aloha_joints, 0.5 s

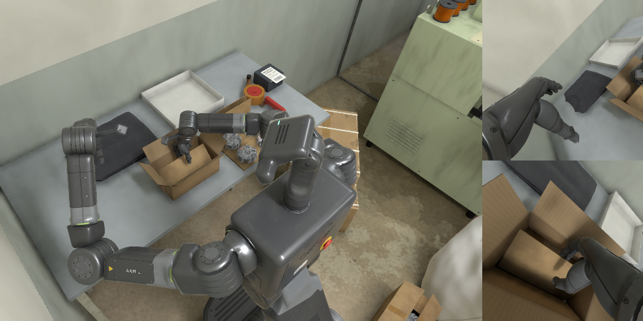R joints 69 15 -77 63 56 -76 49, 566 -68 901, -35 0 -94, 94 -1 -35, 40, tips 15 19 124, 24 74 125, 7 74 125, -10 40 66, -21 39 59. L joints 67 38 -29 95 57 -87 13, 572 232 1207, 18 -9 -98, -92 34 -20, 96, tips 15 12 123, 21 -106 124, 4 -106 125, -13 -107 122, -28 -104 102. Torso joints 376. Base. Camera -232 426 2049, 44 -45 -78, -68 -74 5
[1.169, 0.668, -0.513, 1.658, 0.995, -1.526, 0.234, 1.00, 0.015, 0.012, 0.123, 0.021, -0.106, 0.124, 0.004, -0.106, 0.125, -0.013, -0.107, 0.122, -0.028, -0.104, 0.102, 1.203, 0.261, -1.348, 1.104, 0.975, -1.321, 0.856, 0.42, 0.015, 0.019, 0.124, 0.024, 0.074, 0.125, 0.007, 0.074, 0.125, -0.010, 0.040, 0.066, -0.021, 0.039, 0.059, 0.376, 0.000, 0.000, 0.000]

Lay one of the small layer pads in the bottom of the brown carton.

[1.169, 0.669, -0.513, 1.659, 0.995, -1.527, 0.235, 1.00, 0.015, 0.012, 0.123, 0.021, -0.106, 0.124, 0.004, -0.106, 0.125, -0.013, -0.107, 0.122, -0.028, -0.104, 0.102, 1.268, 0.306, -1.302, 1.201, 1.016, -1.422, 0.850, 0.54, 0.015, 0.011, 0.124, 0.024, 0.082, 0.125, 0.007, 0.082, 0.125, -0.010, 0.040, 0.065, -0.021, 0.040, 0.059, 0.376, 0.000, 0.000, 0.000]
